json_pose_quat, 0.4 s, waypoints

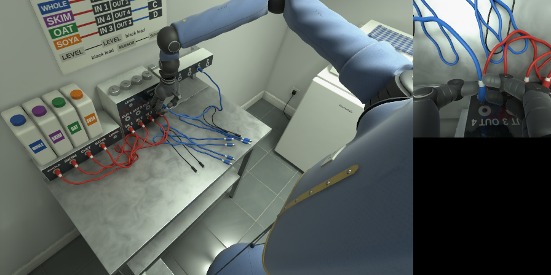R 810 -195 105, 12 -2 -99, 23 97 1, 7, tips 0 -16 159, 15 9 161, -15 17 161. Base. Camera 244 391 898, 31 -55 -77, -80 -59 10
{"arm": {"position": [0.810, -0.195, 0.105], "rotation": [0.062, 0.115, 0.991, -0.004], "gripper": 0.007, "thumb": [0.000, -0.016, 0.159], "index": [0.015, 0.009, 0.161], "middle": [-0.015, 0.017, 0.161]}, "base": [0.000, 0.000, 0.000]}

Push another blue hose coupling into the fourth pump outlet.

{"arm": {"position": [0.823, -0.195, 0.104], "rotation": [0.044, 0.115, 0.992, -0.001], "gripper": 0.000, "thumb": [0.000, -0.013, 0.156], "index": [0.015, 0.005, 0.159], "middle": [-0.015, 0.012, 0.159]}}
